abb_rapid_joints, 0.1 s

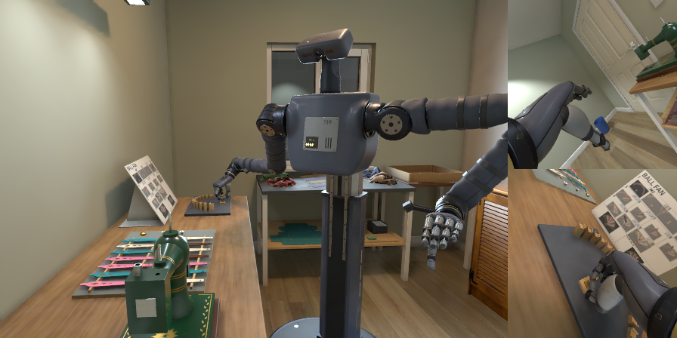R joints -46 19 97 62 86 -87 -90, -100 -663 30, 10 -2 -100, 97 -22 10, 0, tips 17 38 106, 19 52 108, 6 45 63, -10 43 56, -22 42 51. L joints -13 98 -66 132 -77 -77 145, 337 379 153, 72 0 -70, -70 0 -72, 96, tips 15 12 123, 21 -106 124, 4 -106 125, -13 -107 122, -28 -104 102. Torso joints 710. Base. Camera 1126 480 459, -79 -60 -16, -60 80 -1
T_ROB_R: MoveAbsJ [-45.9,18.8,96.8,62.2,86.0,-87.5,-89.9], vmax, fine, tool0;
T_ROB_R: g_MoveTo 0.0;
T_ROB_R: Set_thumb [17.4,37.5,106.0];
T_ROB_R: Set_index [19.0,52.0,108.1];
T_ROB_R: Set_middle [6.4,44.6,63.0];
T_ROB_R: Set_ring [-9.9,42.7,55.9];
T_ROB_R: Set_little [-22.1,41.6,50.6];
T_ROB_L: MoveAbsJ [-13.4,98.3,-65.7,132.4,-76.9,-77.4,144.6], vmax, fine, tool0;
T_ROB_L: g_MoveTo 96.0;
T_ROB_L: Set_thumb [15.1,12.0,123.1];
T_ROB_L: Set_index [21.1,-105.7,124.2];
T_ROB_L: Set_middle [4.0,-106.2,125.3];
T_ROB_L: Set_ring [-12.5,-106.9,121.6];
T_ROB_L: Set_little [-28.1,-104.4,102.2];
Set_torso [709.5];
Set_base [0.0,0.0,0.0];

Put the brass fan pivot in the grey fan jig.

T_ROB_R: MoveAbsJ [-45.8,18.9,96.6,61.7,85.9,-87.3,-90.3], vmax, fine, tool0;
T_ROB_R: Set_thumb [18.1,41.9,103.8];
T_ROB_R: Set_index [20.1,47.8,105.6];
T_ROB_R: Set_middle [6.3,44.7,63.0];
T_ROB_R: Set_ring [-10.0,42.8,55.7];
T_ROB_R: Set_little [-21.6,41.2,51.4];
